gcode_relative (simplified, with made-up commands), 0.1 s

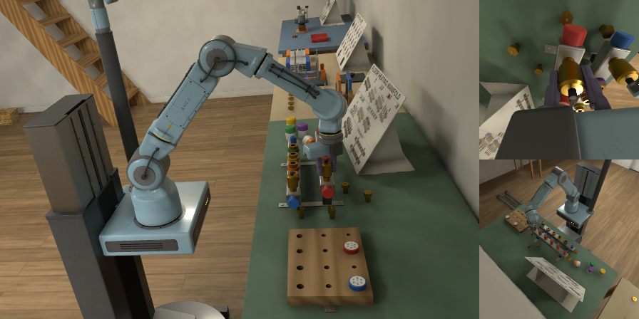R 604 5 961, 0 0 -100, -92 -38 0, 31. Base. Camera 536 -1172 1591, -15 89 -44, 99 11 -11

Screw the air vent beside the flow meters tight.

G91 G1 X-0.1 Y-3.3 Z-0.1 A-0.4 B0.0 C-11.9 S0.6
